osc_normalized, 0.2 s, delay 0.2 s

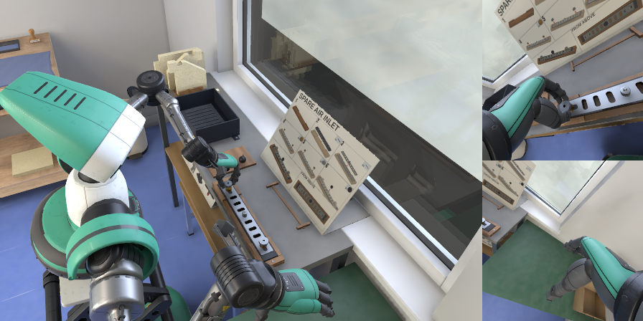R 329 -498 333, 0 0 -100, 100 0 0, 96, tips 15 -12 123, 21 106 124, 4 106 125, -13 107 122, -28 104 102. L 437 88 68, 1 1 -100, -96 -28 -1, 20, tips 15 -27 124, 23 -62 125, 6 -63 125, -10 -43 56, -22 -41 51. Base. Camera 123 -771 981, 29 69 -67, 92 -39 0

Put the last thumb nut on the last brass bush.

[0.000, 0.000, 0.000, 0.000, 0.000, 0.000, -1.00, 0.000, 0.000, 0.000, 0.000, 0.000, 0.000, 0.000, 0.000, 0.000, 0.000, 0.000, 0.000, 0.000, 0.000, 0.000, 0.005, 0.007, -0.012, 0.000, 0.000, 0.000, 0.88, 0.000, 0.000, 0.000, 0.000, 0.000, 0.000, 0.000, 0.000, 0.000, 0.000, 0.000, 0.000, 0.000, 0.000, 0.000, 0.000, 0.000, 0.000]
